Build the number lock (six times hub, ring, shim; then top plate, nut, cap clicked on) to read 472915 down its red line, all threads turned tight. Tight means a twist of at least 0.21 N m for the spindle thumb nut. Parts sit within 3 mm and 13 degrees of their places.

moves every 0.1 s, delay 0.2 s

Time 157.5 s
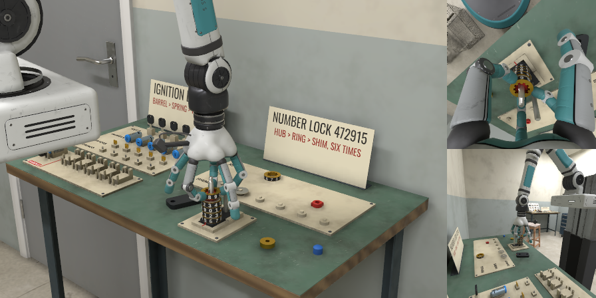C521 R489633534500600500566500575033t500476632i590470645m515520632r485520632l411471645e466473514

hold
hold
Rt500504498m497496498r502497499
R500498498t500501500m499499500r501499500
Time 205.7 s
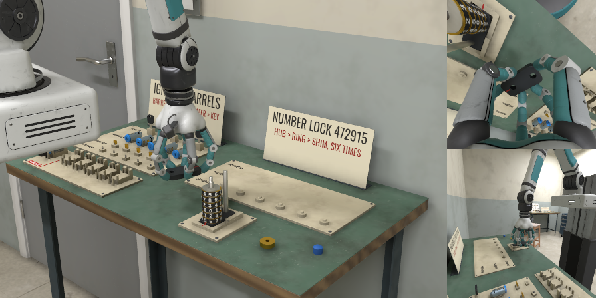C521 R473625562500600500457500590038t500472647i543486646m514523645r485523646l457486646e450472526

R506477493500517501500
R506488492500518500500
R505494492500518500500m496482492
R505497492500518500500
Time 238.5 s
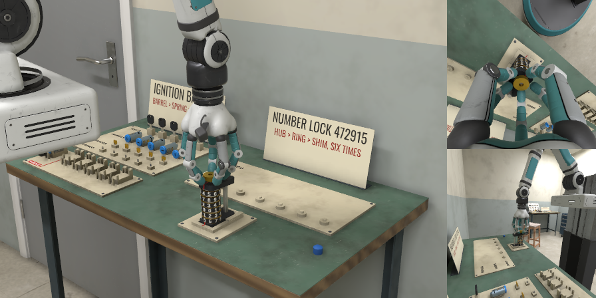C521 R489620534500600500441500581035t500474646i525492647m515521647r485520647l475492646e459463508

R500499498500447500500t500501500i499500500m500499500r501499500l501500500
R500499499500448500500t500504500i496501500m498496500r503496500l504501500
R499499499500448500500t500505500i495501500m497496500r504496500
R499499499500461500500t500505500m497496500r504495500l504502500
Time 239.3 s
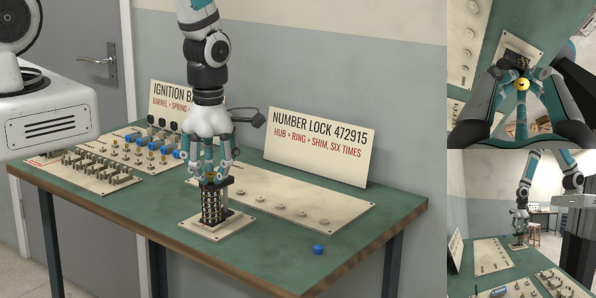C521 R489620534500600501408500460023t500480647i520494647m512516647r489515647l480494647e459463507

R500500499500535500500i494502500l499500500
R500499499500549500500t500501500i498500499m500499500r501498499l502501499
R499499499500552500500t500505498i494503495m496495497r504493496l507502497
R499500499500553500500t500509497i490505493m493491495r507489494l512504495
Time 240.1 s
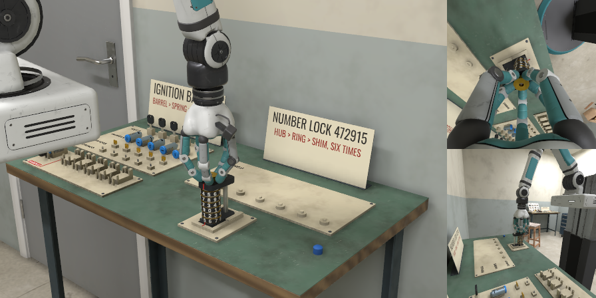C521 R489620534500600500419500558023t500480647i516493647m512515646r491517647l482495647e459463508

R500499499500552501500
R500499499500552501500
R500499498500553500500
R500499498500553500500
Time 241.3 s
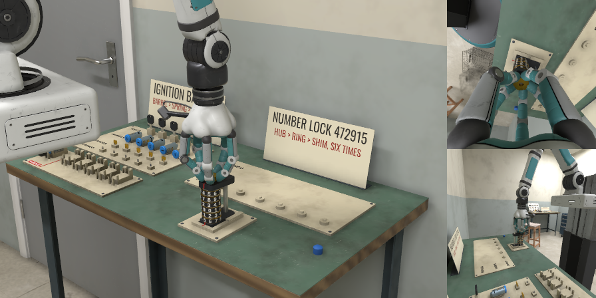C521 R489620534500600500600500503017t500483645i514492647m510513645r494515646l484496646e459463508

R499499498500553500500
R499500499500553500500
R499500498500553500500
R499500498500552500500i489507493
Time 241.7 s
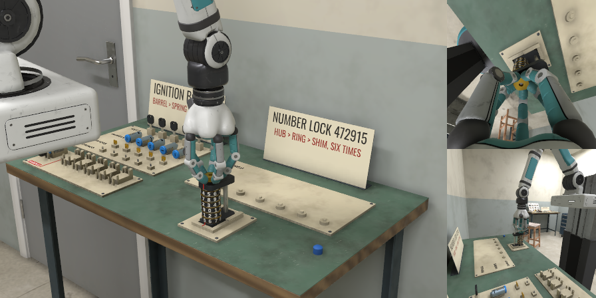C521 R489620534500600500572500431017t500483645i514493646m509513645r494515646l484496646e459463508

R499500498500552500500i489506493r504488494
R499500499501553500500
R499500499501553500500
R499500499500549500500t500505498i491506495m496494497r502489496l510502495
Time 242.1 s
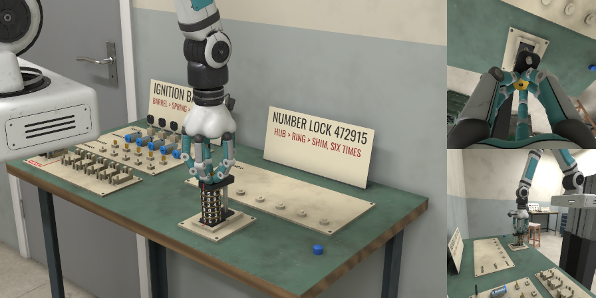C521 R489620534500600500511500401017t500483645i514492646m509513645r494515646l484496646e459463508

R499500499500531500500i490507494m495494496r503488495l512502494
Rt500506497i489507493m495493495r503488494
hold
hold
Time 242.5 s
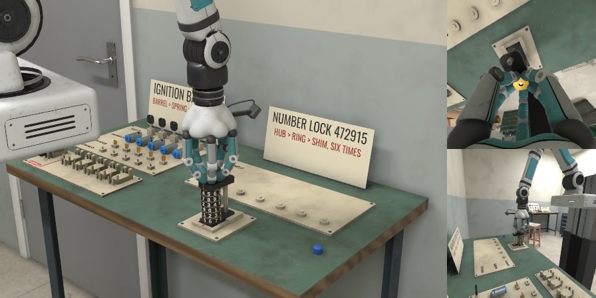C521 R489620534500600500447501415016t500483646i514492646m509512645r494515646l484496646e459463508

R500500499500500500500i489507494m495494496r504489494l512503494
Rt500503498i495503497m498497498r502495497l506501497
Rt500500501i499500500m500499500r500499500l501500500
Rt500499500i500500499m500500499r499500500l500499500
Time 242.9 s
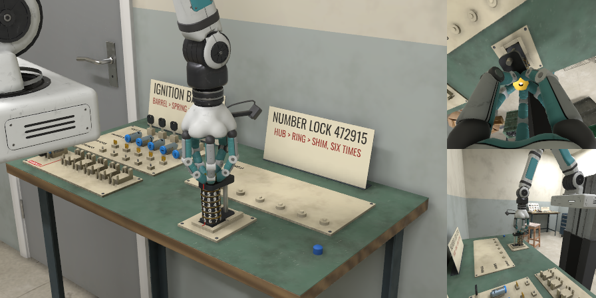C521 R489620534500600500447501415017t500483646i514492646m509513645r494515646l483496647e459463508

R499500499500496500500i500500499m500500499
R500500499500478500500t500499499i501500499r499500499l499500499
R500499499500458500500t500499500i501500500m501501500r499501500l498500500
R500499499500449500500t500495500i505499500m503504501r496504500l494499500
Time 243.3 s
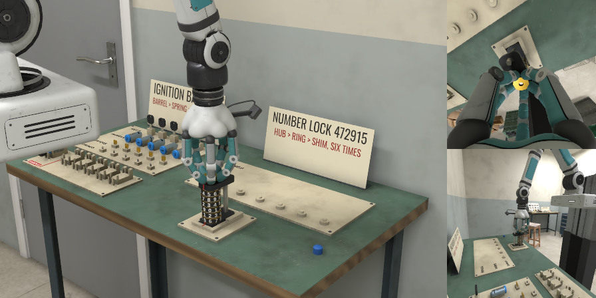C521 R489620534500600500448500414020t500481646i516491647m511514645r494517646l482495647e459463508

R500499499500447500500t500493500i509500500m505506501r492506500l492498500
R499500499500447500500t500492500i510500500m506507502r491505500l492497500
R499500499500448500500t500497500i505501500m505506501r494502500l494497499
R500499499500448500500t500501500i501501500m501502500r498500500
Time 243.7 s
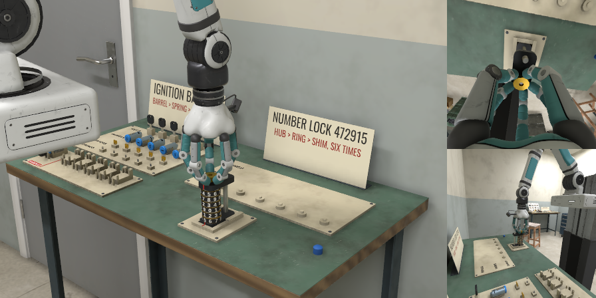C521 R489620534500600500516500401029t500476646i520490647m513518646r490520646l478494647e459464508

R500499499500447500500m499499500l501500500
R500499498501447500500
R500499498501448500500l503501500
R500499499500448500500l502501500
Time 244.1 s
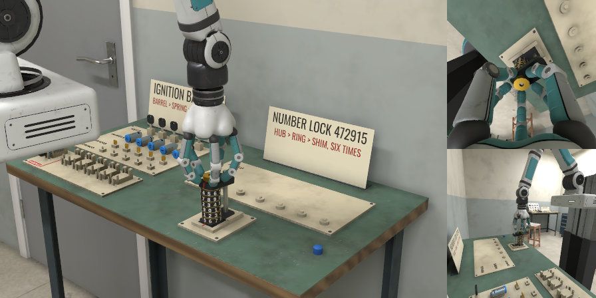C521 R489620534500600500582500442038t500474646i525491646m516522646r485522646l473491646e459464508

R500499499500447499500
R500500499500447499500
R500499498500448500500t500499500r499500500
R500499499500448500500t500500501r500499500
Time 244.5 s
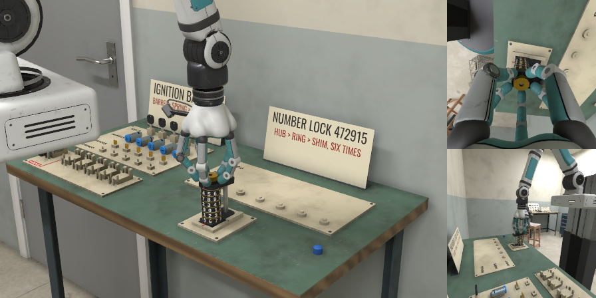C521 R489620534500600500598500518036t500474646i525492646m515521646r485521646l475492646e459463508

R500499499500448500500
R500500499500447500500
R500499498500447500500
R500499498500448499500
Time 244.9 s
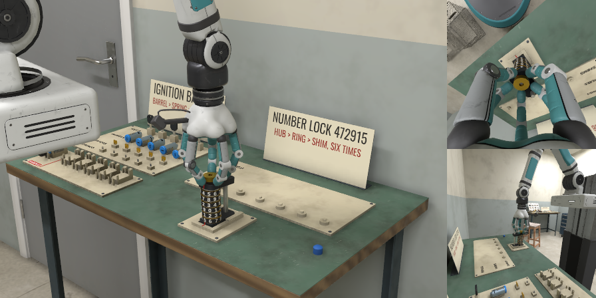C521 R489620534500600500557500582036t500474647i525492646m515521646r485521646l475492646e459463508

R499499499500448499500
R499499499500447500500
R500499499500447500500
R500500498500448500500
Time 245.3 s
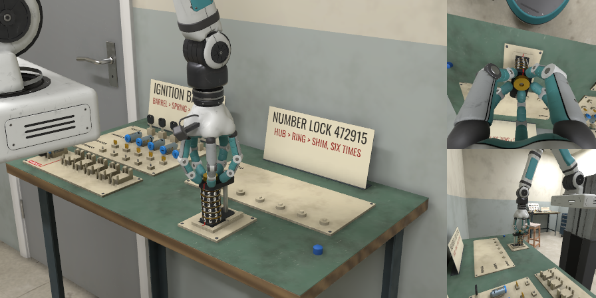C521 R489620534500600500471500596035t500474647i525492646m515521646r485521646l475492646e459463508

R500500498500448500500
R500499499500448499500
R500499499500447499500t500501499r500501500
R499499499500447500500t500505499i497501500m498497500r502498500l503501500
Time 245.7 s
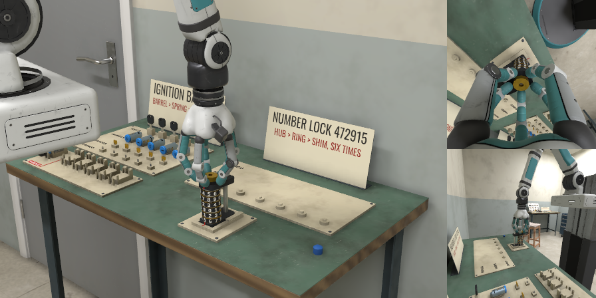C521 R489620534500600500417500556035t500474647i525492646m515521646r485521646l475492646e459464508

R500499499500448500500t500506499i496502500m497496500r502497500l504501500
R500499498500458500500t500505500i496502500l504501500
R500499498500478500500t500504500i495502500m497496500r502497500l504501500
R499500499500493500500t500504500i495501500m497496500r503496500l504501500
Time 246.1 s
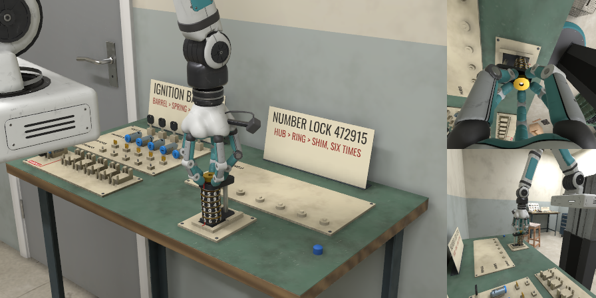C521 R489620534500600500402500479031t500478646i523492647m514519647r486520646l477493646e459464508

R499500499500498500500t500505500i494501500m497495500r504496500l505501500
R499500498500509500500t500505500i494502499m496494499r503496500l505501500
R499501498500531500500t500506499i493502499m495493498r504495499l506502499
R499502498500547500500i493502499m495493498r504495499l506502499
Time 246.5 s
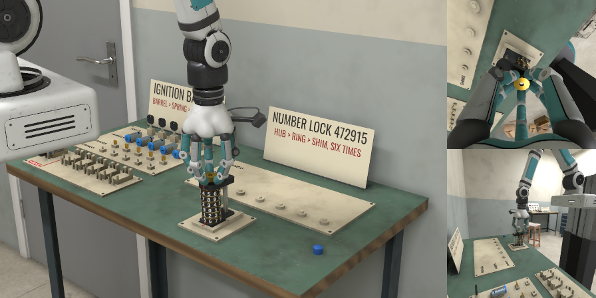C521 R489619534500600500408500461025t500481647i520494648m512517648r487517647l480494647e459463507

R500501499501552500500t500502499i498500499m498498499r501499499l502501499
R499501499501553500500t500505497i494502496m495494496r503495497l506502497
R499501499500554501500t500509495i488503493m491490493r506491494l511504494
R499501499500553501500t500512494i486504492m490488491r508488492l514505492
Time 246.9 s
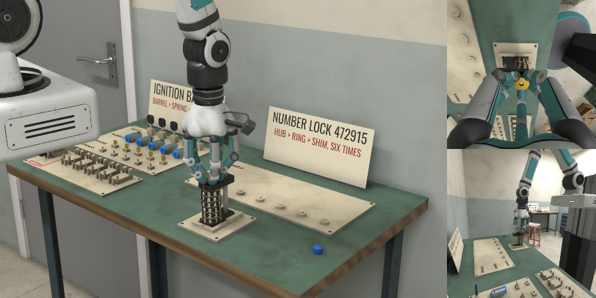C521 R489620534501600500404500527019t500483647i517495648m511514648r489515647l483494647e459463507

R500501499500553500500t500511495r508489493
R500500499500553500500l512507493
R499500499500553500500l512507493
R499500499501552500500m489490493l511507494
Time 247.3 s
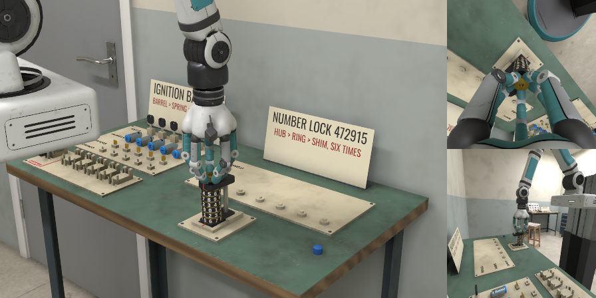C521 R489620534500600500453500588016t500485647i515497646m511511647r490514646l486492646e459464508

R500500499501552500500
R500500499500553500500
R500500500500553500500
R500500499500553500500
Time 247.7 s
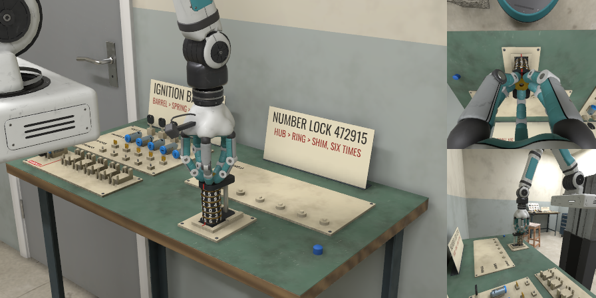C521 R489620534500600500530500595017t500485647i515497646m512511647r490514647l486492646e459463508

R501500499501553500500
R501500499501552500500
R500500499500552500500
R500501499500553500500
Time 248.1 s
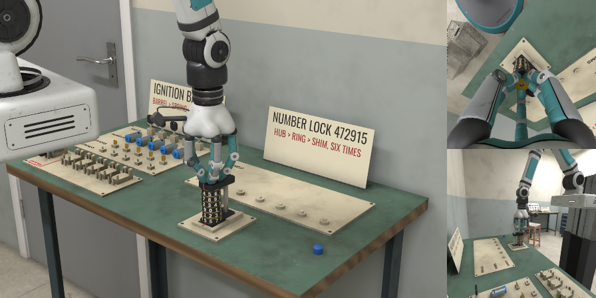C521 R489620534500600500584500554017t500485647i515497646m512511647r489514647l486492646e459463508

R500501498501553500500
R500500498501553500500
R500500498500553500500
R500500498500552500500
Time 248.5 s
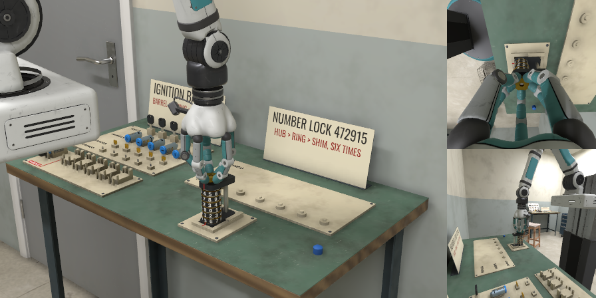C521 R489620534500600501595500468017t500485647i515497646m512512647r489514647l486492646e459463508

R500500497500552500500
R499500497500553501500
R499500497501553501500l511507493
R499500497500553500500
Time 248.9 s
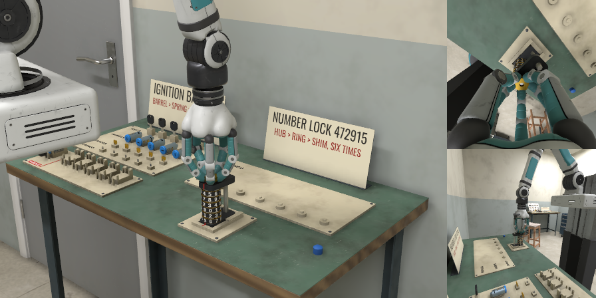C521 R489620534501600500553500415017t500485647i515497646m512511647r489514647l486492646e459463508

R499501498500553500500
R499501498500551500500
R499501498500535500500
R498501498500514500500
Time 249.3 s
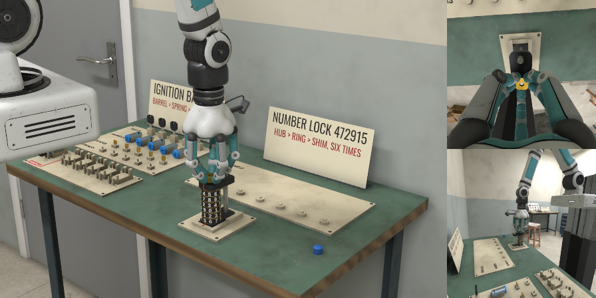C521 R489620534500600501475501403017t500485647i515497646m512512647r489514647l487492646e459463508

hold
hold
hold
R499501498500500501500t500509495i488502494m490491493r508491494l509507494
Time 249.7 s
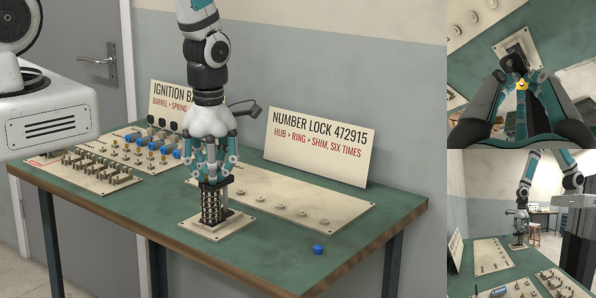C521 R489620534501600501446501416017t500485647i516497646m512512647r489514647l486492646e459463508

Rt500504498i495501498m496496497r504496498l504503498
Rt500501500i499500500m500499500r501499500l501500500
R498501498500495500500t500500499i500500499m499500500r500499500l501500500
R498501498500477500500t500500499m499500499r500499499l500501499
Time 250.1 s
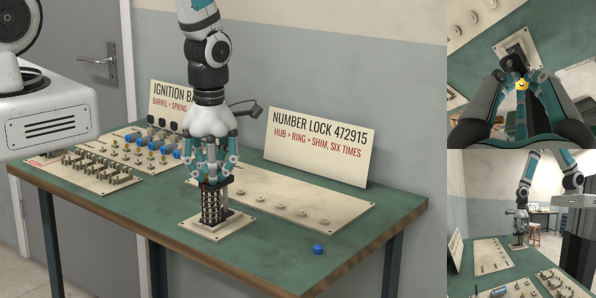C521 R489620534500600501446501416021t500484647i517497647m513513648r488515648l485491647e459463508

R499501498500457500500i499499499m499500499r500500499
R499501498500448500500t500500499i500499499m500501499r500501499l498502499
R499501498500446500500t500495499i503497499m502504499r499504499l495502499
R499501498500446500500t500492499i506496500m503506499r497507499l492501500
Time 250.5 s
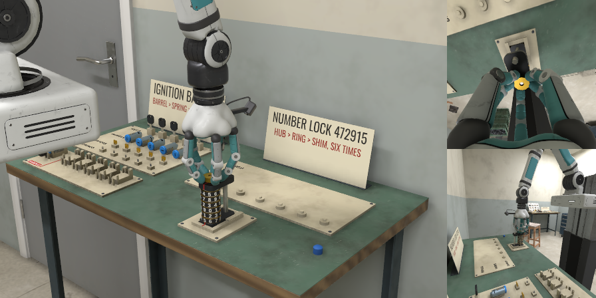C521 R489620534500600500485500401024t500482647i519497647m514515648r486516647l484489647e459463507

R499501498500447500500i505496500m501505499r498505499l494501500
R500500498500447500500t500497500r499503500
R500499499500447500500
R500499499500448500500r501499500l499501500
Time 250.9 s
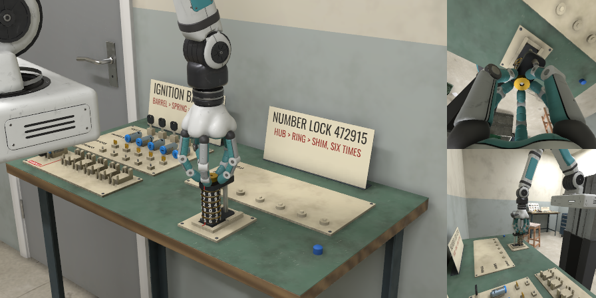C521 R489620534500600500553500415035t500475646i524494646m516519647r484521646l478491646e459464508

R500499499500448499500r501499500
R500499499500448500500
R500499499500448500500
R500500498500447500500
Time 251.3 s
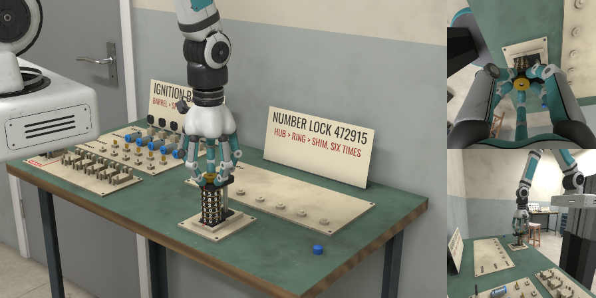C521 R489620534500600500599500488036t500474647i525492646m515520647r485521646l476492646e459464508

R500499498500447500500
R500499499500448500500
R500499499500448500500
R499500499500447500500
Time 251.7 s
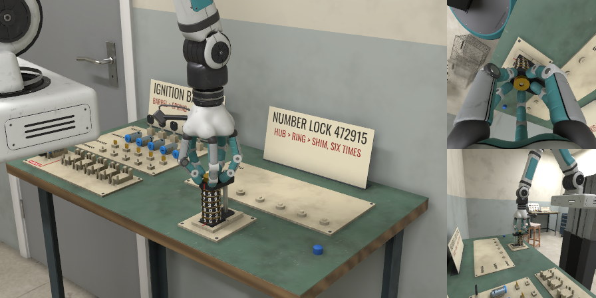C521 R489620534500600500578500562035t500474647i525492646m515520647r485521646l476492646e459464508

R500499499500447500500
R500499498500448500500
R500499498500448500500
R499500499500448500500
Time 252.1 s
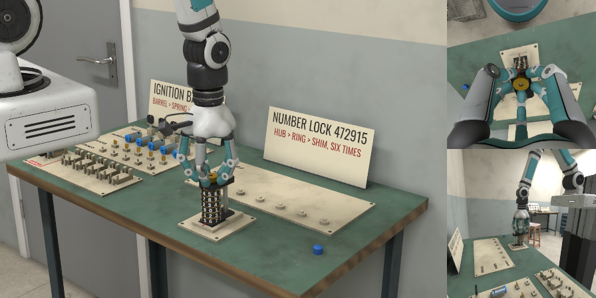C521 R489620534500600500520500598035t500474647i525492646m515520647r485521646l476492646e459464508

R500499499500447500500
R500499499500447500500
R500499499501448500500
R499500498501448500500
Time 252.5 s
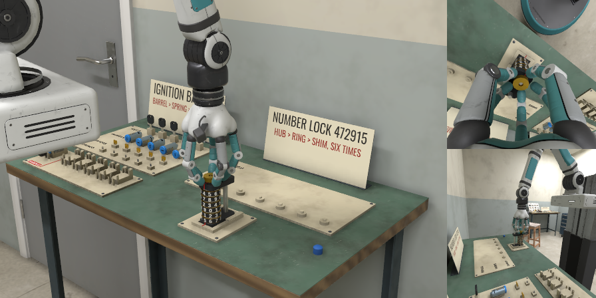C521 R489620534500600500444500583035t500474647i525492646m515520647r485521646l476492646e459464508

R500499498500447499500t500501500
R500499499500447499500t500504500i497501500m497497500r502497500l503501500
R500499499500448500500t500505500i496501500m497496500r503496500l504501500
R500499498500458500500t500505500i496501500m497496500l504501500
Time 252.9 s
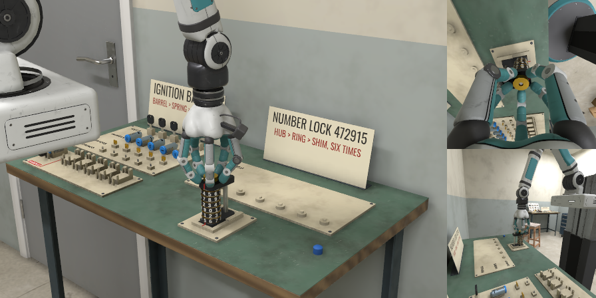C521 R489620534500600500402500519035t500474647i525492646m515520647r485521646l476492646e459464508

R500499498500478500500t500505500i495501500m497496500r503496500l505502500
R499500499500493500500t500506500i495501500m497496500r504495500l505502500
R499500499500498500500t500506500i495501500m496495500l505502500
R499500499500509500500t500501500i495502500m496495500r504495500l505502500
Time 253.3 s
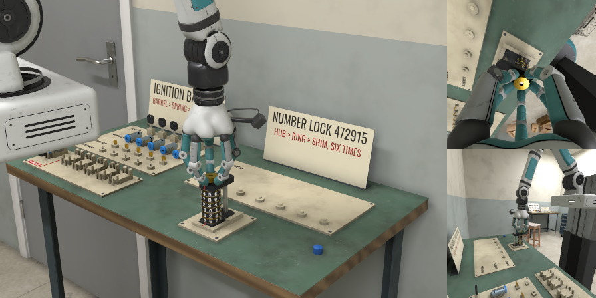C521 R489620534500600500408500460026t500479647i521493647m512517647r487517647l480494647e459463508

R499501498500531500500t500504497i495502497m497496497r503496497l504501497
R500501498501548500500t500508495i491503494m494492494r505491494l509502494
R500501499501553500500t500514494i485505492m491488492r509487492l515504492
R500500499500553500500t500511496i488505494
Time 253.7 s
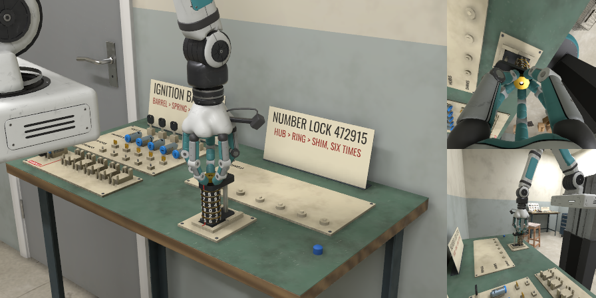C521 R489620534500600500401500488020t500482647i517494647m510514647r490515647l483495647e459463508

R499500499500553500500t500510496r508489494
R499500498500553500500m491489493
R499500498500553501500m491490493r508490493
R499500499500553501500
